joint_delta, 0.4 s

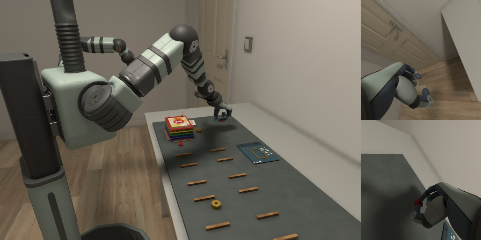R joints 129 5 28 93 36 1 8, 604 -139 53, 1 1 -100, 97 -24 1, 6, tips 15 25 90, 15 51 91, 5 37 55, -8 34 50. L joints 152 62 33 111 59 5 -39, 502 372 135, 0 0 -100, -99 -17 0, 17, tips 14 -19 90, 14 -60 91, 6 -36 63, -8 -34 56. Torso joints 630. Base. Camera -121 -791 469, 55 74 -39, 80 -60 -2

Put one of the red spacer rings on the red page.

R582439590622579494637494t501506498i501495497m500501498r500501497 L499499500500500500500501t500500500i500500500m500500500r500500500 B500500500
